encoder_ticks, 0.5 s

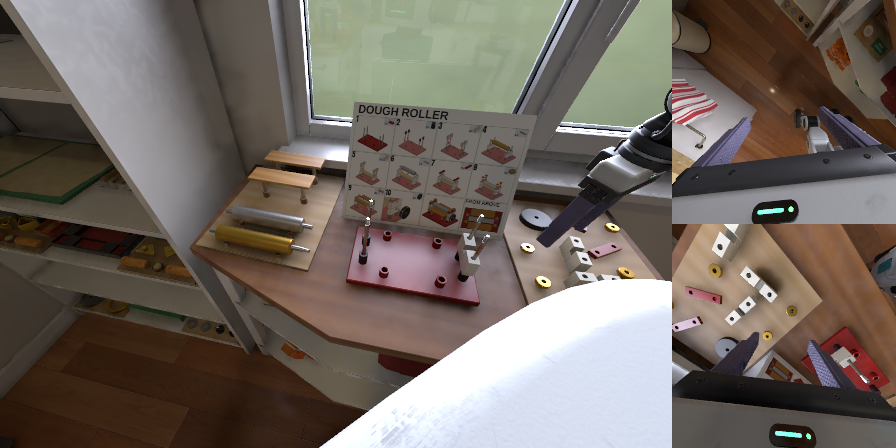R joints 97 120 -86 108 -89 96 -7, 218 -598 999, 8 0 -100, 8 100 1, 91. L joints 138 73 -124 119 108 -95 51, 360 340 1063, 0 0 -100, 13 -99 0, 128. Torso joints 391. Head -30 45. Camera 140 -41 1363, 61 -35 -71, -50 -87 0
3147,3412,1074,3281,1036,3144,1968,91,3623,2873,642,3407,3277,967,2629,128,391,1708,2560

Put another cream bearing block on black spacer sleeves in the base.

3151,3390,994,3086,986,3101,2192,91,3619,2874,639,3410,3272,972,2629,128,394,1709,2560
